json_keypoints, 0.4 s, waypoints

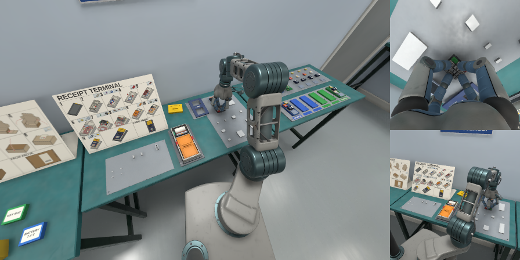R 627 -39 35, 0 0 -100, -35 94 0, 30, tips 0 -24 158, 21 0 157, 0 24 158, -22 0 157. Base. Camera 13 158 636, 59 -4 -81, -6 -100 0
{"arm": {"points": [627.2, -38.4, 154.9, 636.0, -62.0, 35.0, 618.7, -15.5, 34.8], "thumb": [0.0, -24.4, 157.5], "index": [21.5, 0.0, 157.0], "middle": [0.0, 24.2, 157.6], "ring": [-21.6, 0.0, 157.2]}, "base": [0.0, 0.0, 0.000]}

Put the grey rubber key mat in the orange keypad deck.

{"arm": {"points": [621.5, -34.9, 183.0, 627.5, -51.6, 63.0, 615.3, -19.1, 62.9], "thumb": [0.0, -14.4, 153.7], "index": [9.5, 0.0, 151.2], "middle": [0.0, 9.2, 150.7], "ring": [-8.6, 0.0, 150.5]}}
